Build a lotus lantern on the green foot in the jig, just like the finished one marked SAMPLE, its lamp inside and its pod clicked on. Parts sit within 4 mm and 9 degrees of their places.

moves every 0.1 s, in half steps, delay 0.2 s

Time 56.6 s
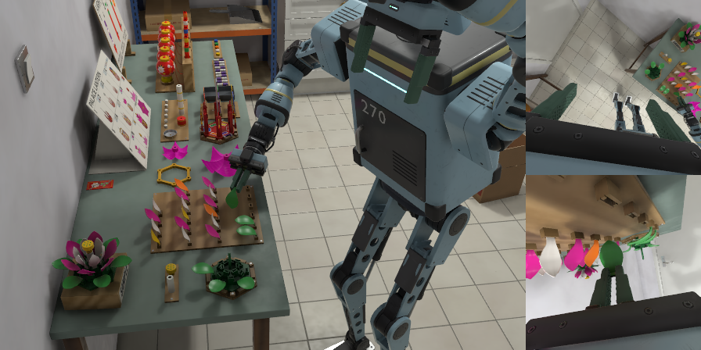C536 R480756578463534413592501462009e531696682 L546598439483598489447500585110e615592455

hold
hold
R502508501
R500514500499500498500
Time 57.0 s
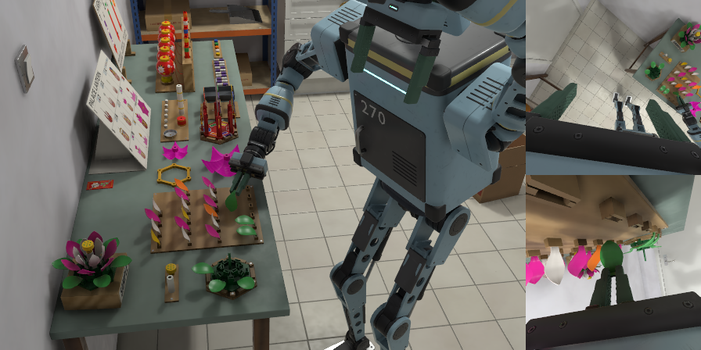C536 R479757578463533413592502461009e531697682 L546598439483598489447500585110e615592455

R500512500
R500508500500500500511
R500504500500500500500
hold
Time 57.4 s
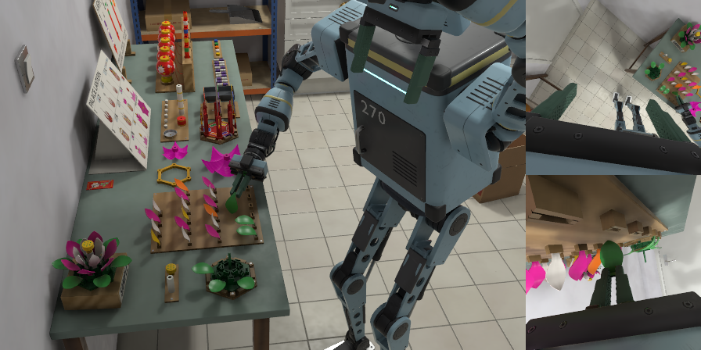C536 R479759578463533413592501461016e531698681 L546598439483598489447500585110e615592455

hold
hold
R504498509e494484507
R509494521
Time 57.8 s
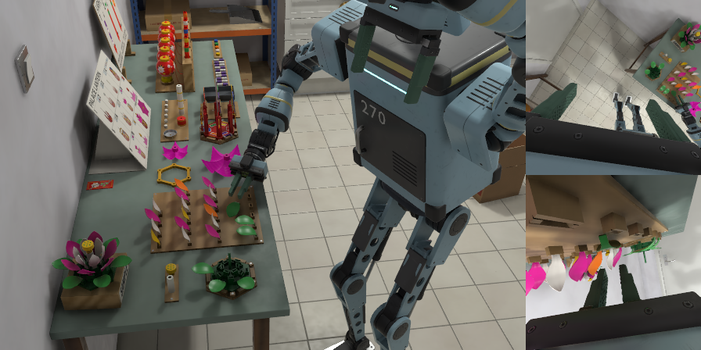C536 R479759578463533413592500461020e531698681 L546598439483598489447500585110e615592455

R515488531
R517484536
R514472535
R511464528
